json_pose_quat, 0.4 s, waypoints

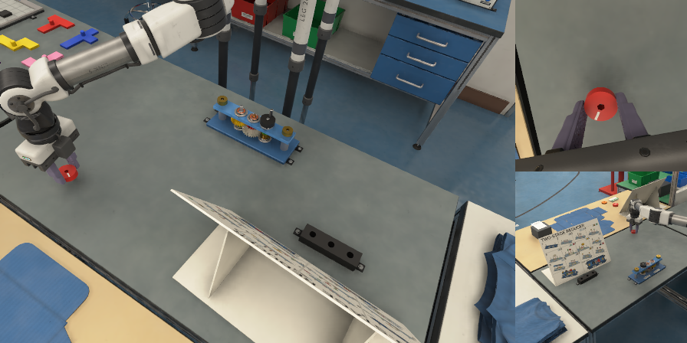R 906 -47 41, 1 0 -100, -97 -23 0, 38. Base. Camera 1101 515 662, -56 -26 -79, -51 86 9
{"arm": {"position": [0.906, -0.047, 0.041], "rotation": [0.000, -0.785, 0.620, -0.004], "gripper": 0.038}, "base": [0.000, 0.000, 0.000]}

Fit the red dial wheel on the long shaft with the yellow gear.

{"arm": {"position": [0.801, 0.018, 0.080], "rotation": [-0.005, -0.911, 0.412, -0.004], "gripper": 0.000}}
